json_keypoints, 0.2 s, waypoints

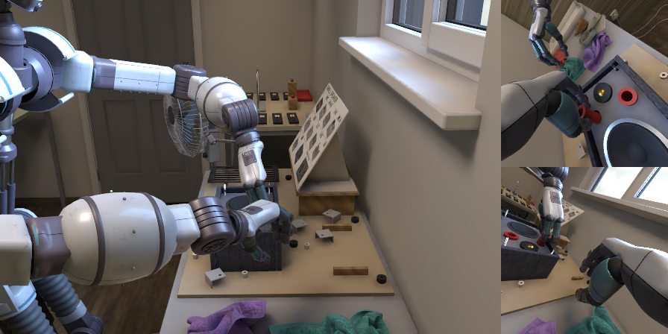R 680 -261 1036, 31 34 -89, 59 66 46, 40, tips 21 27 153, 33 88 155, 9 88 155. L 661 -8 1014, 30 16 -94, -11 99 13, 23, tips 21 -35 152, 33 -75 154, 9 -82 155. Base. Camera 657 -1186 1588, -2 93 -37, 100 1 -3
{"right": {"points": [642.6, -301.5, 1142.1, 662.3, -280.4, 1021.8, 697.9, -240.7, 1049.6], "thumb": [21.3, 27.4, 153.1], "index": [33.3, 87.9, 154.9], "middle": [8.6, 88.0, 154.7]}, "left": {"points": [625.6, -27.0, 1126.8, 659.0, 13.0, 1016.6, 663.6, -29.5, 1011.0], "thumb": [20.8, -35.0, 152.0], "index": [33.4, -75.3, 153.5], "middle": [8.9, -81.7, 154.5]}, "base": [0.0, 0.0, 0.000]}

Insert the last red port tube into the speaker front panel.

{"right": {"points": [643.5, -301.1, 1141.9, 662.1, -280.2, 1021.5, 697.6, -240.3, 1048.8], "thumb": [21.2, 26.8, 153.1], "middle": [8.6, 87.9, 154.7]}, "left": {"points": [625.1, -17.6, 1125.3, 659.5, 10.1, 1012.9, 662.5, -17.9, 1010.5], "thumb": [22.0, -60.3, 143.7], "index": [31.5, -66.4, 150.2], "middle": [7.9, -63.7, 146.5]}, "base": [0.1, 0.0, 0.000]}
